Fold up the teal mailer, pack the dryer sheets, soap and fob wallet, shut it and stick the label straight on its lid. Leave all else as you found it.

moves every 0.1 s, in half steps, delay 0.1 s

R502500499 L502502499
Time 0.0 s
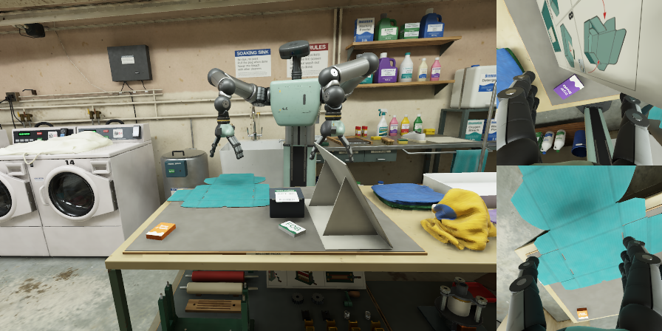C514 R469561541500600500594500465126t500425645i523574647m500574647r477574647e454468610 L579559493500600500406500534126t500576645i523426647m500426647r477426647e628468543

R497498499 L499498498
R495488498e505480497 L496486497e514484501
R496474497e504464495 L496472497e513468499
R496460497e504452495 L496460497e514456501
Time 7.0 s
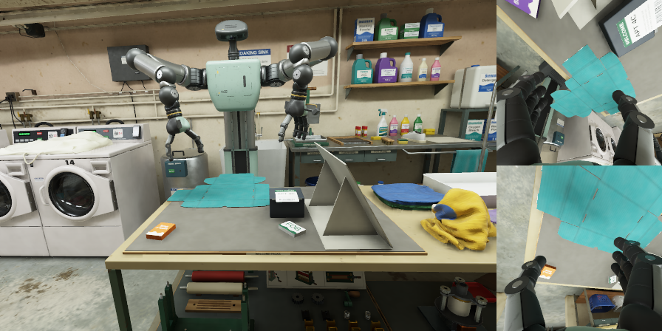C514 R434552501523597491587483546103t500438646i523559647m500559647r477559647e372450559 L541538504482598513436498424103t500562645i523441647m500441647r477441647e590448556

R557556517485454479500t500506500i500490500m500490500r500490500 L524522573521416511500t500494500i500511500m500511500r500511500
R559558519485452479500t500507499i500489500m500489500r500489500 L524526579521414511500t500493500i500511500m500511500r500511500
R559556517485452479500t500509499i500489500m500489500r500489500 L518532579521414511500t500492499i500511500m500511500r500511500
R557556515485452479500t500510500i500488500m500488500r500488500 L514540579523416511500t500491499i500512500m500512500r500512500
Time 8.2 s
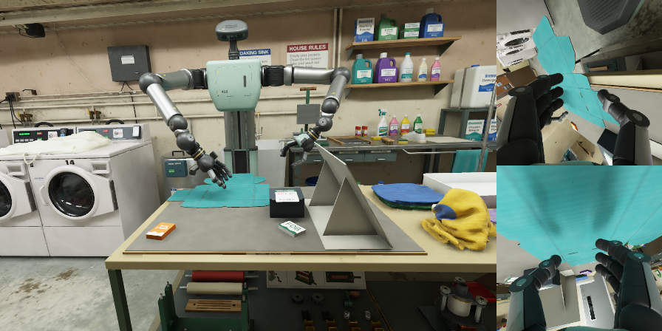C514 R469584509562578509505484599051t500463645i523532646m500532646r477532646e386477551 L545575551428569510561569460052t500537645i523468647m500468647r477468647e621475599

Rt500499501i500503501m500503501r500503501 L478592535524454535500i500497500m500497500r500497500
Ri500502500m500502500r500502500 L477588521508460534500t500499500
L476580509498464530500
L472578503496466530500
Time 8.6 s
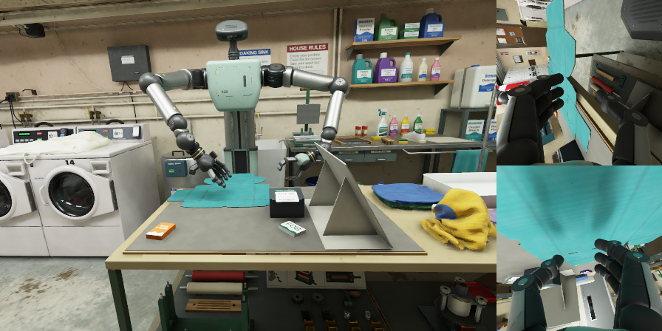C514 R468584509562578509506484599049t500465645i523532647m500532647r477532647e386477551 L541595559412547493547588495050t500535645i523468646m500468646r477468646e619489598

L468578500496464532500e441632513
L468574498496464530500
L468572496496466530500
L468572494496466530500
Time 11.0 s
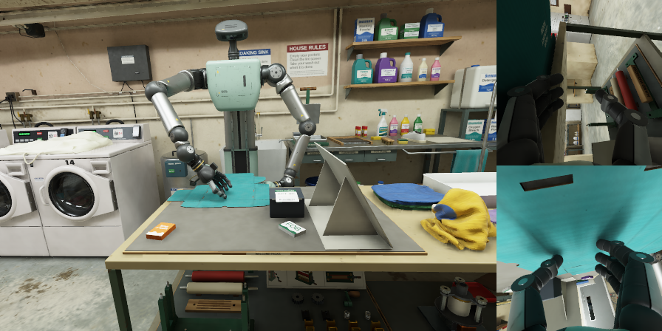C514 R469596508563577510505484599050t500465645i523534645m500533646r477533646e392487550 L495622559413510452509599505050t500535645i523467646m500467646r477467646e581540609

L434468501522500499500
Ri500498503 L470446502544500498500
L493438490558500497500
Ri500497503 L499438480564502497500
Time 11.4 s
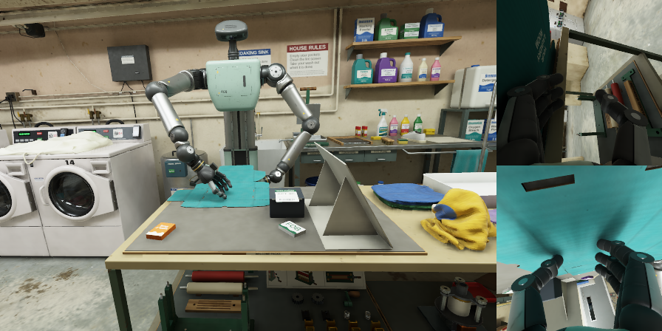C514 R468596508563577511505483598050t500465645i523535645m500533646r477533646e392487550 L483615560413522455510596527050t500535645i523467646m500467646r477467646e585537603

Ri500497503 L499438480564502497500
Ri500497503 L499438484564502497500e548430452
L499438488566502497500
Ri500496502 L501438490566502495500r500497500
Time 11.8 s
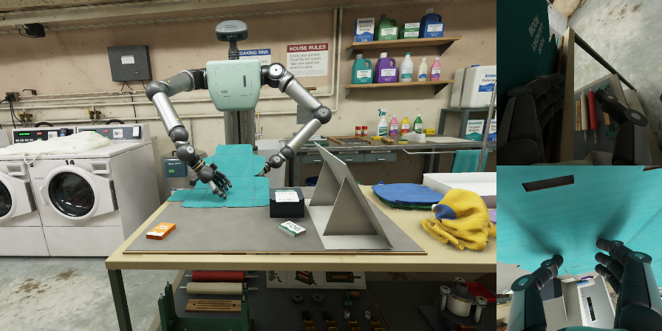C514 R468596508562577511505482598050t500465645i523534646m500533646r477533646e392487550 L482602558414542471512572568050t500535645i523467646m500467646r477469646e598523594

L501448482566504495500
Ri500496502 L498458470566504497500r500496500
L498470462566502497500r500496500
Ri500496502 L498476458566502495500r500497501
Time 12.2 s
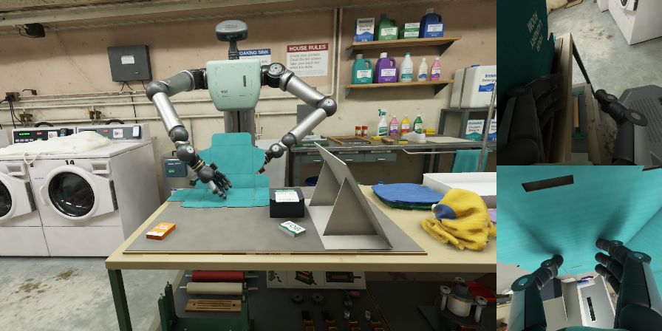C514 R468596508562577511505482598050t500465645i523534647m500533646r477533646e392487550 L482593555415552495514532594049t500535645i523467646m500468646r477468646e601513585

L498478456568502495500m500499501r500497501e463486436
L500478456568500497500e457488436
L500478458566500497500r500499500
L498480462562502497500
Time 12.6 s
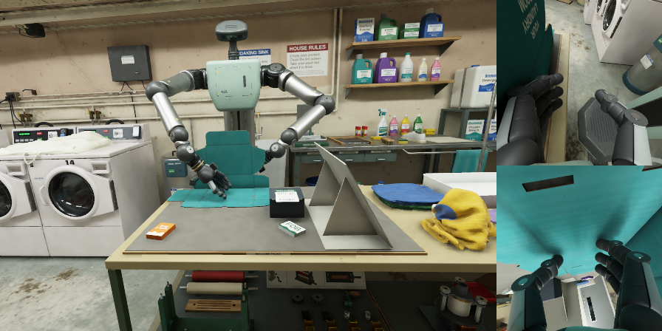C514 R468596508562577511505482598050t500465645i523534647m500533646r477533646e392487550 L482588548417551520514484598050t500535645i523467646m500467647r477466647e595510573

L499486474542500498500
L499494490512500499500i500499501
Ri500495501 L501508510474500501500m500500499r500499499
L501516526444500505500
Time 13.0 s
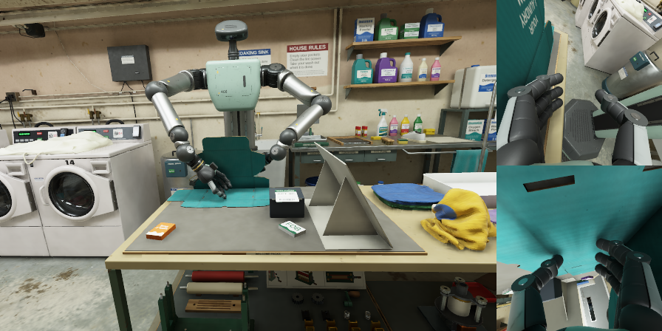C514 R468596507562577511505482598050t500465645i523534647m500533646r477533646e392487550 L482586545417548530514465593050t500535645i523467647m500467647r477466647e588510567

Ri500494501 L506518534432500505500
L508520534430500506500i500501499r500499500e547500554
L512520533432500505500e541500554
L518520535432498503500
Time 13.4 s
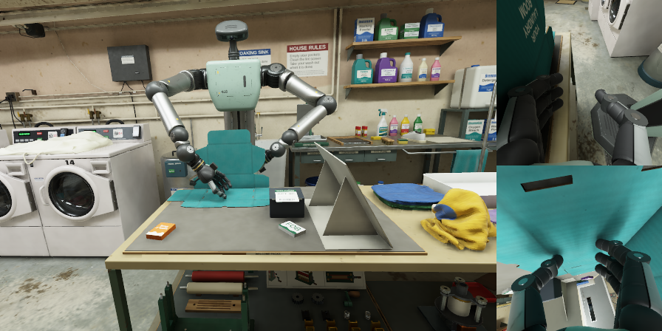C514 R468596508562577511505482598050t500465645i523533647m500533646r477533646e392487550 L483591551416554505515515598050t500535645i523467647m500467646r477467646e598510578

L526524533434498503500
L532530530438500503500
L539536524444500505500
L549538518452500504500r500501500
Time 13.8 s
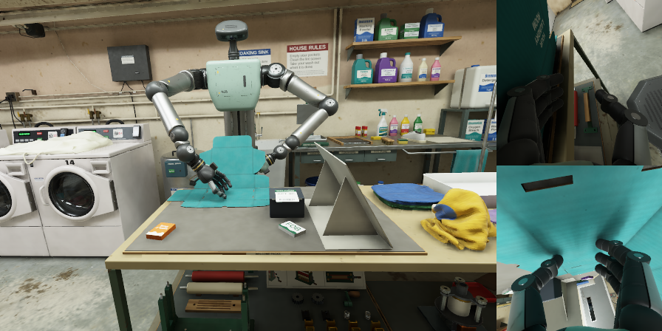C514 R468596508562577511505482598050t500465645i523533647m500533646r477533646e392487550 L489597558414548480514558580050t500535645i523467646m500467646r477467647e605512591

L569524512466502506500
L591508509482506507500e527470521
Ri500494501 L613494508495510510500
L632486505501514510500
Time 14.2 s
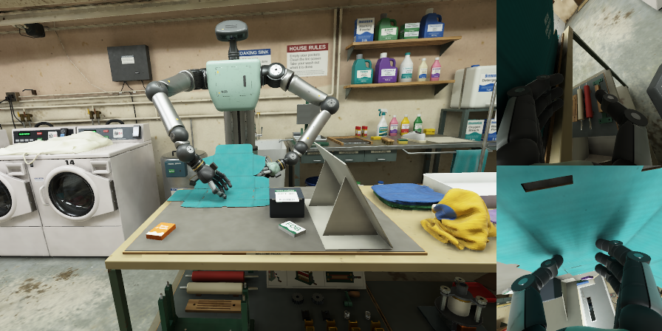C514 R468596508562577511505482598050t500465645i523534647m500533646r477533646e392487550 L506600560412538473513575565050t500535645i523467646m500467646r477467647e609511599

L637484509505514510500
L626480500502516508500
L568470458486528495500
L497462410469542482500
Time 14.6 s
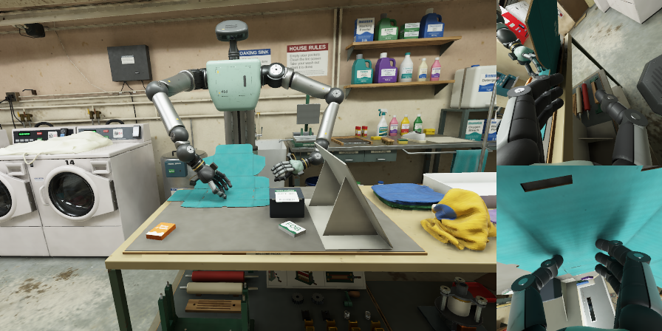C514 R468596508562578511505482598050t500465645i523533646m500533646r477533646e392487550 L534597561407534484517575564050t500535645i523467646m500467646r477467647e616499603

L464458388461550474500e477472409
L464456390461548472500e471468403
L476468425473532479500
L491488474490512491500
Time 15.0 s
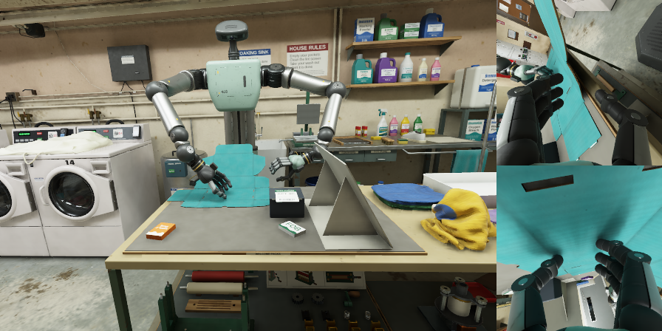C514 R468596508562577511505482598050t500465645i523534646m500533646r477533646e392487550 L529588538412548503547583531050t500535645i523467646m500467646r477467647e613493587

hold
hold
Ri500493501
hold
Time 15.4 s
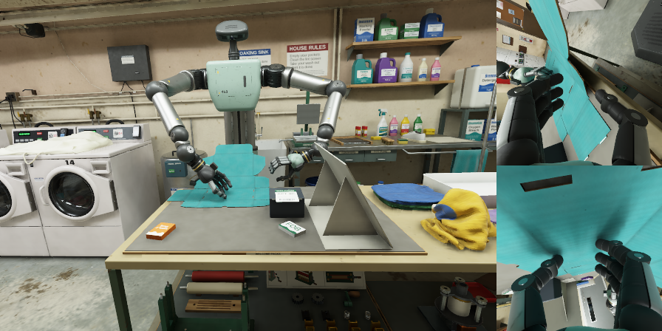C514 R468596508562578511505482598050t500465645i523533646m500533646r477533646e392487550 L529587538414550504549582528050t500535645i523467646m500467646r477467647e612491584

L496500498
L494500498
hold
hold
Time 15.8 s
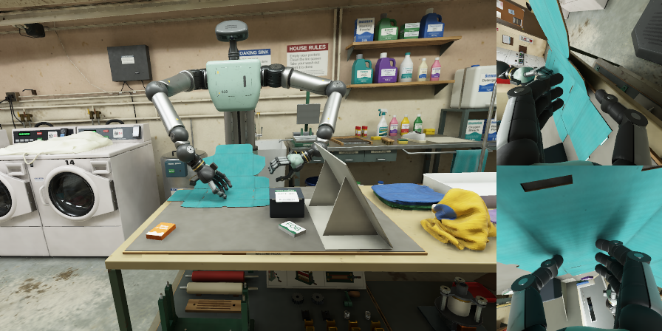C514 R468596508562577511505482598050t500465645i523533646m500533646r477533646e392487550 L528588537414550504549582528050t500535645i523467646m500467646r477467647e612492584

hold
L482504507500502500500
L463508512
L446506511
L438500505
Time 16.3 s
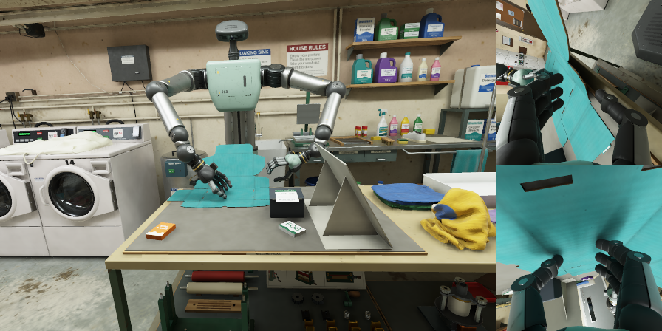C514 R468596508562577511505482598050t500465645i523533646m500533646r477533646e392487550 L524589538414550505549582528050t500535645i523467646m500467646r477467647e611493583

L444488497496502498500
L455478488492506496500
L465468474482510493500
L468462464473516489500
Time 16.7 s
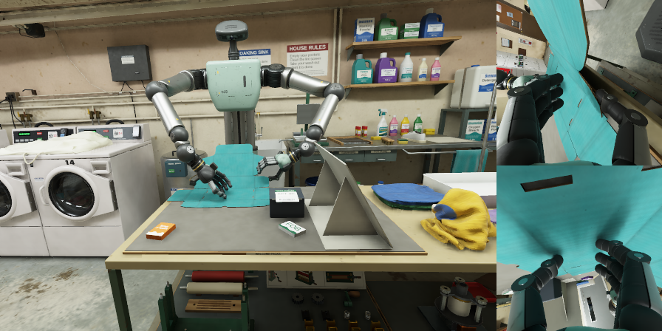C514 R468596508562577511505482598050t500465645i523533646m500533646r477533646e392487550 L513587538414551505551583524050t500535645i523467646m500467646r477467647e608495580

L460464468465524484500
L447470483461528480500e478472457
L440482501461530478500e472476453
Ri500493502 L441494519465530474500
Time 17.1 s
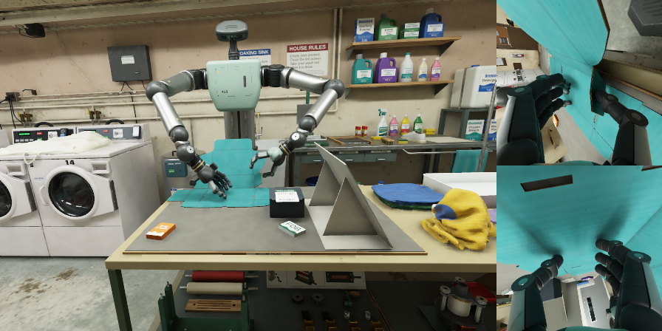C514 R468596508562578511505482598050t500465645i523533646m500533646r477533646e392487550 L505580532421562505562579495051t500535645i523467646m500467646r477467647e605490573

L446508531471526473500t500499500
L448516535475526475500
L456524536479524477500
L460528534481522479500t500498500
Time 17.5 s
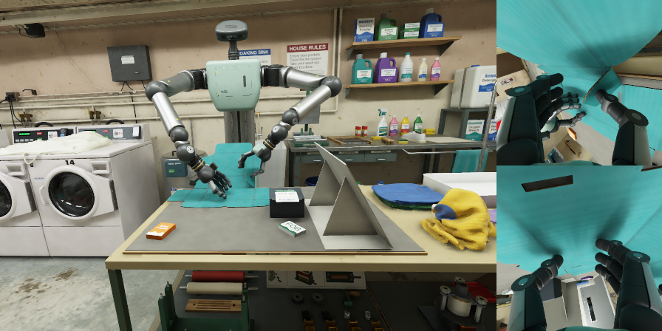C514 R468595508562577511505482598050t500465645i523533647m500533646r477533646e392487550 L493581537436576504571561465051t500536645i523467646m500467646r477467647e597488563

Ri500493501 L466534532485518483500
R498514506 L471536524489514487500
R490486507494504502500 L485524515496508492500t500498501
R482450505492506504500i500494500 L494508506t500499501
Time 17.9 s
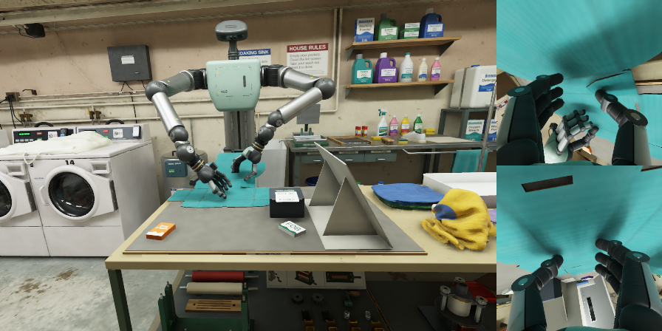C514 R468595508562577511505482598050t500465645i523533647m500533646r477533646e392486550 L486588543447585503572546448050t500534645i523467646m500467646r477467647e588491556

R480420503492506504500i500499499 L498508506500500498500
R478412505494506506500i500504499 L499516512
R472416501496506506500i500506499 L499522516498502498500
R464424496500508504500 L499522514498502498500t500501500
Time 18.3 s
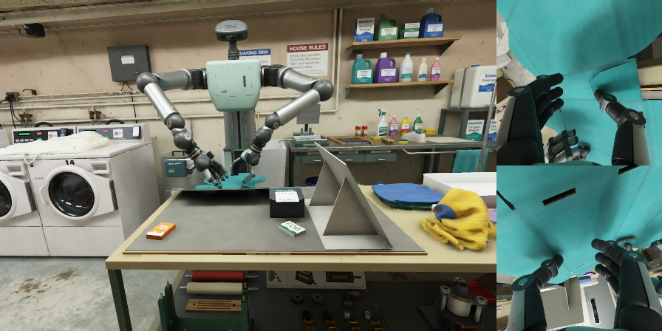C514 R464582508559580505510486599050t500465645i523528647m500533646r477533646e382475552 L485591545449586503572545447049t500533646i523467646m500467646r477467647e586492556

R443442489516522493500 L500516508
R423458482533538480500 L502504504t500502500e496496496
R405472479543546472500 L516476499504496500500
R397472475545548470500 L530444494506492498500t500504500
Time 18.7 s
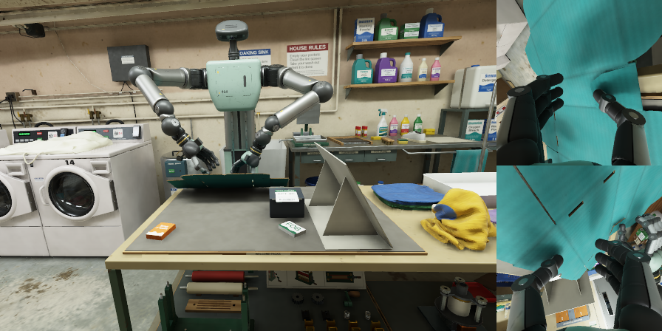C514 R453569506563577504525475593050t500465645i523533646m500533646r477533646e371469558 L485594546450587503572543446047t500532645i523467646m500467646r477467647e585493555

R399472477543546472500 L546428492504492494500t500503500
R405474477543546472500 L551426487501498488500
R419488476543546470500 L533432478491516482500t500501500
R431506474544546468500 L508440466479536481500t500499500e468440464
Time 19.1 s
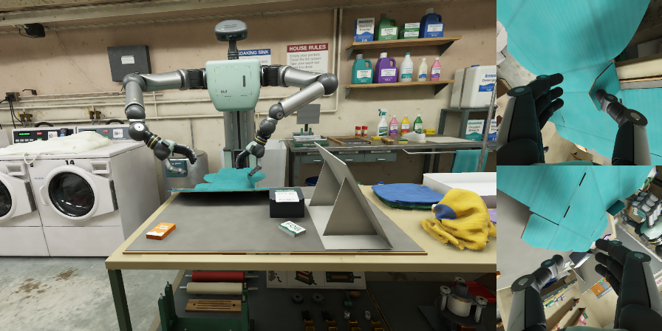C514 R431562500579561501545440566050t500465645i523533646m500533646r477533646e360476568 L494580544454589503576541450051t500535645i523467646m500467646r477467647e593483558

R450530470548542459500 L484470465467548486500t500499500e454458460
R466550468550542453500 L470498467459552490500
R482564471550540451500 L467516474458552494500
R491566476548538454500e588620492 L469524478458552496500
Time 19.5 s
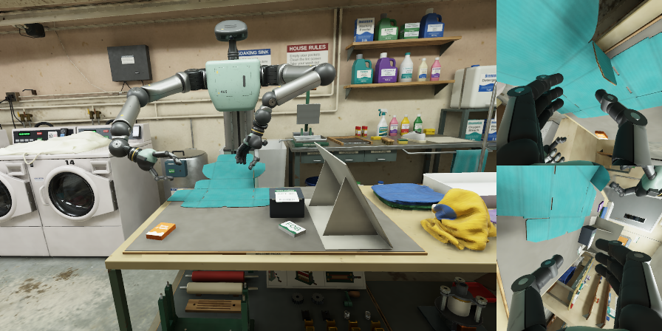C514 R419567492592537491538411524050t500465645i523533646m500533646r477533646e363493571 L492573536464593495559519421050t500535645i523467646m500467646r477467647e585475551

R499544488530526468500 L469528480456554496500
R504514500511510489500 L471526481458550498500
L479516489472534499500
hold
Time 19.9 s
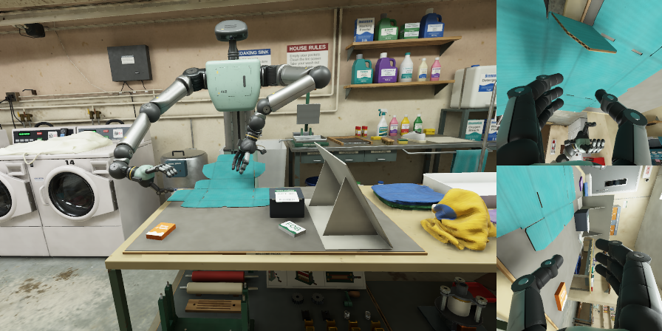C514 R418576488596518480518402496050t500465645i523533646m500533646r477533646e374510570 L485579531462590481524489403050t500535645i523467646m500467646r477467647e579478548

L500500502498502500500
L502500502
hold
hold
R504498504 L504498504
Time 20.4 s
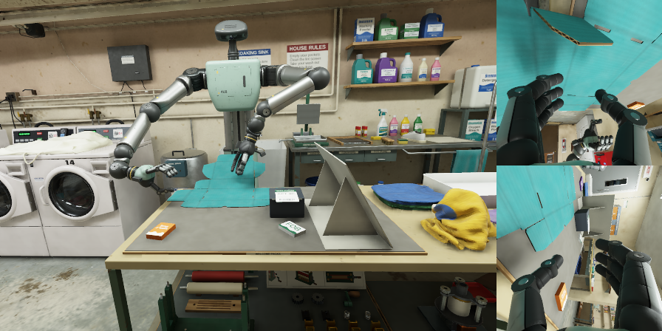C514 R418576488596519480518402496050t500465645i523533646m500533646r477533646e374510570 L484580530461590479518485403050t500535645i523467646m500467646r477467647e579479548

R506496504 L506498506
R508496504
R504496504
L502498502
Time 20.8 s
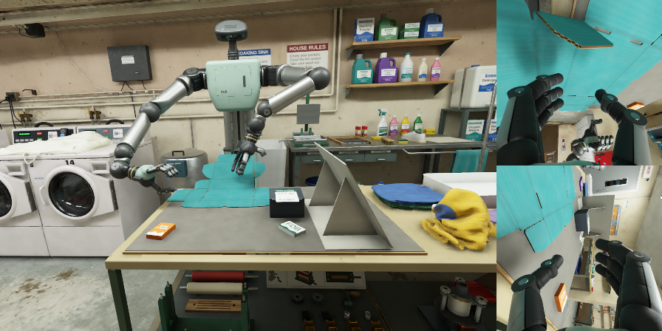C514 R418576488596519480518402496050t500465645i523533646m500533646r477533646e374509570 L484580531461590479518485403050t500535645i523467646m500467646r477467647e580479548

hold
L500500502
L488518509
L475540517
L477546519e465530490
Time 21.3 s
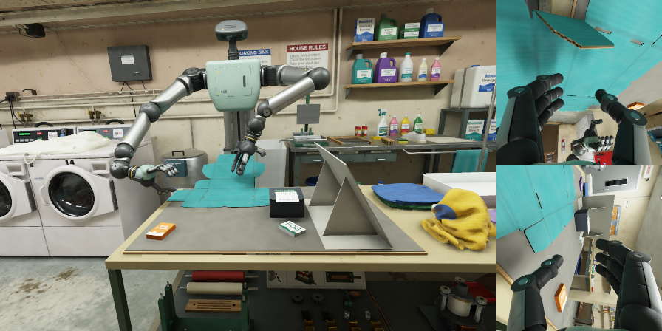C514 R418576488596519480518402496050t500465645i523533646m500533646r477533646e374509570 L484581531461590479518485403050t500535645i523467646m500467646r477467647e579480548

L487536517e478524495
L495526514e490520501
L501522514
L503520512
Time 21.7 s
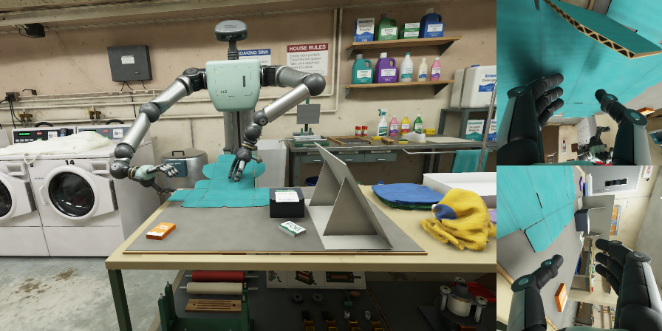C514 R418576488596519480518402496050t500465645i523533646m500533646r477533646e374509570 L480590534461590479518485403050t500535645i523467646m500467646r477467647e574486547

L503520512
L500512506
hold
hold
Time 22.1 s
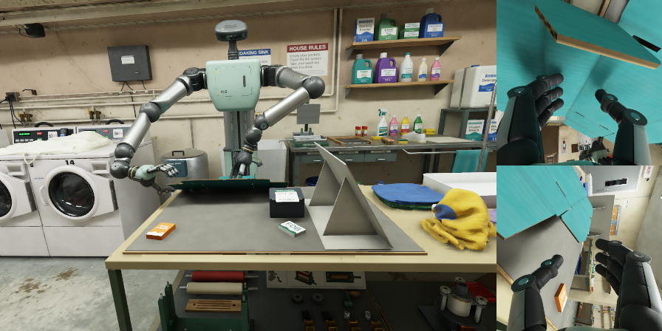C514 R418576488596519480518402496050t500465645i523533646m500533646r477533646e374509570 L480594536461590479518485403050t500535645i523467646m500467646r477467647e573489547

hold
hold
hold
hold
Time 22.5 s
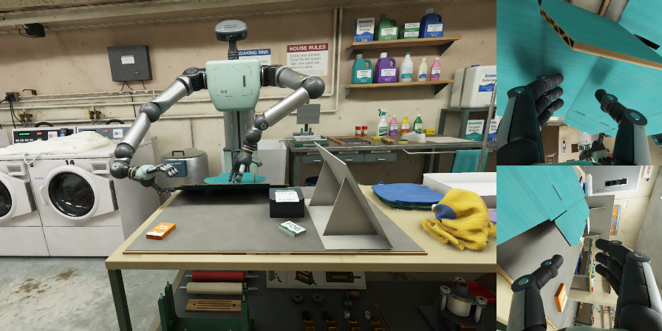C514 R418576488596519480518402496050t500465645i523533646m500533646r477533646e374509570 L480594536461590479518485403050t500535645i523468646m500467646r477467647e573489547

hold
hold
hold
R528500499498502500500
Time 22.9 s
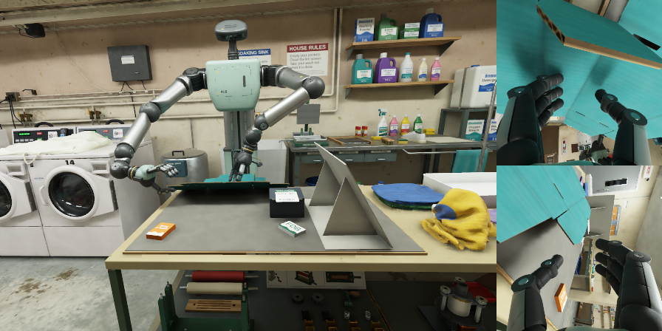C514 R418576488596519480518402496050t500465645i523533646m500533646r477533646e374509570 L480594536461590479518485403050t500535645i523468646m500467646r477467647e573489547

R556502495
R576500496500502500500
R582496498 L502494500
R586494500 L503474490
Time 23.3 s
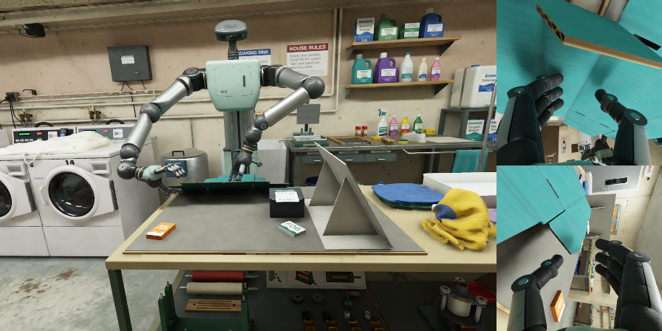C514 R428577487596519479518402496050t500465645i523533646m500533646r477533646e374510571 L480594536461590479518485403050t500535645i523468646m500467646r477467647e573489547

R580492500 L505454476
R550494501 L514462457504500500500
R520498501 L521486447508500498500
R502500502 L518510451508500498500
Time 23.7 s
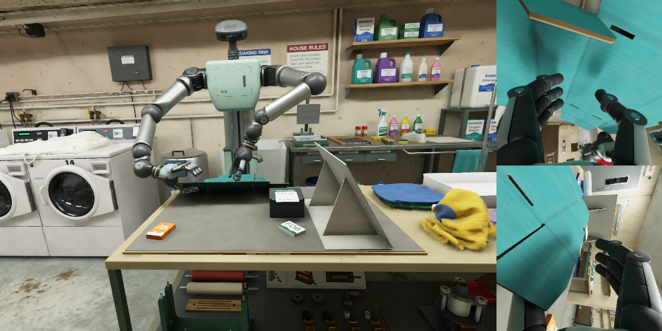C514 R444576486596519479518402496050t500465645i523533646m500533646r477533646e375512571 L481587531461590480518486403050t500535645i523467646m500467646r477467647e575484547

R502498502500500502500 L508526468506500500500
R502500502500500508500 L503526478518500499500e475504489
R506504502503500516500 L501520482530500498500e463498484
R508514498505500522500 L501518484536500496500t500501500
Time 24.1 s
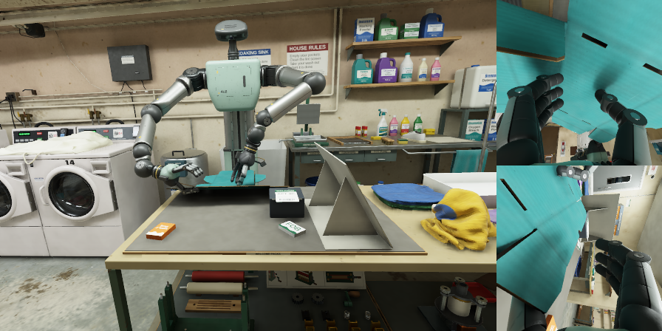C514 R444576486595521478521402496050t500465645i523533646m500533646r477533646e375511571 L483591522462592488518495402049t500534645i523467646m500467646r477467647e573484546

R510522495505498524500t500502499 L501524484540500496500t500503500
R512528499507498526500 L503530488540500498500t500505501
R514524505507496528500t500505499 L504532492538500498500t500507502
R517502517505494528500t500507499 L504528500526500497500t500511503
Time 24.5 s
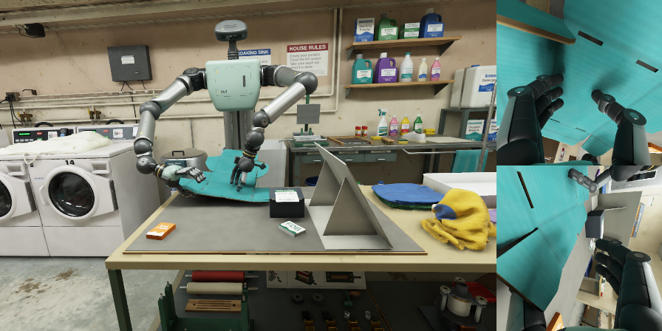C514 R445582485590538480537408492054t500461645i523533646m500533646r477533646e375507568 L483594519463592513518520404043t500528642i523467646m500467646r477467647e563485542

R520478529505494526500t500509499 Lt500513503
R518470537505494524500 Lt500515504
R518474543503492522500t500510499 L505514510502500500500t500517504
R518482543503492522500t500510499 Lt500519504
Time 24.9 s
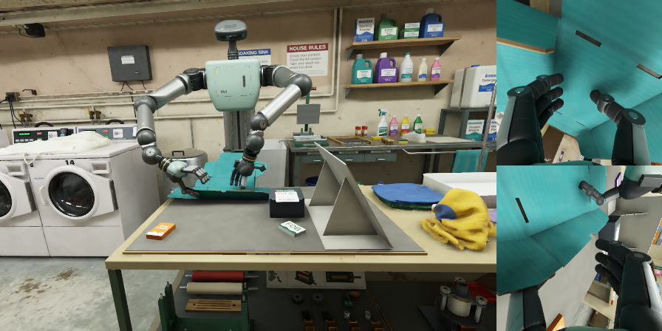C514 R447582490582556485555417491054t500461645i523533646m500533646r477533646e370500567 L483596518464591522519530406042t500526642i523467646m500467646r477467647e558486541

R514488539505494520500t500510499 Lt500519504
R511492525 Lt500521503
R504498506502500502500 Lt500522503
R495504476499504486500t500504500 L506516504t500522503
